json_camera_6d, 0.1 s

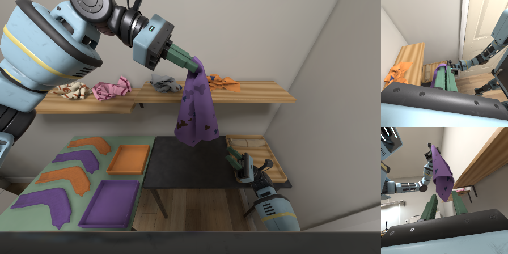R 158 107 509, -73 -64 -24, 31 -62 72, 36. L 6 -149 306, 88 39 27, -24 86 -46, 2. Base. Head 0 42. Camera 679, 0 -74 -67
{"right": {"position": [0.158, 0.107, 0.509], "rotation": [0.606, -0.450, -0.656, 0.314, -0.622, 0.717], "gripper": 0.036}, "left": {"position": [0.006, -0.149, 0.306], "rotation": [0.411, -0.340, -0.846, -0.238, 0.856, -0.459], "gripper": 0.002}, "base": [0.000, 0.000, 0.000], "head": [0.001, 0.733]}

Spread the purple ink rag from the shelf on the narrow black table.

{"right": {"position": [0.158, 0.106, 0.505], "rotation": [0.647, -0.399, -0.650, 0.338, -0.614, 0.713], "gripper": 0.036}, "left": {"position": [0.013, -0.154, 0.299], "rotation": [0.411, -0.340, -0.846, -0.238, 0.856, -0.459], "gripper": 0.003}, "base": [0.000, 0.000, 0.000], "head": [0.001, 0.733]}
